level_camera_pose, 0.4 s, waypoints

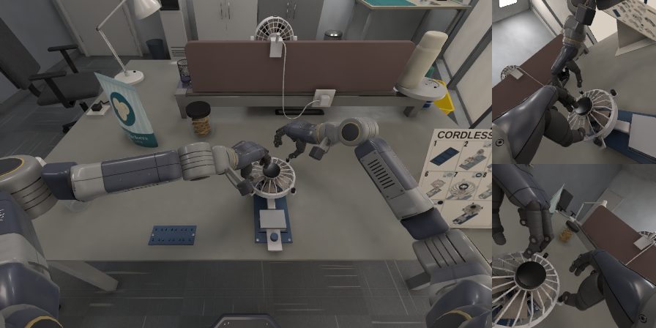R 128 479 495, -22 95 21, -67 -30 68, 41, tips 15 19 124, 24 75 125, 7 74 125, -10 40 66, -21 39 59. L 33 477 401, 22 95 22, -67 32 -67, 41, tips 16 -18 124, 24 -74 125, 6 -75 125, -10 -40 66, -22 -39 60. Base. Head 0 48. Camera 618, 0 74 67, 100 0 0
R532620374478595521433470568041t500500500i500500500m500500500r500500500l500500500 L508619350522595522433532433041t500500500i500500500m500500500r500500500l500500500 B500500500 E500500

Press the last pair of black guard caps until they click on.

R532621378478595521433470568041r500500499 L508621346522595522433531433040t500499500 B500499500 E499500
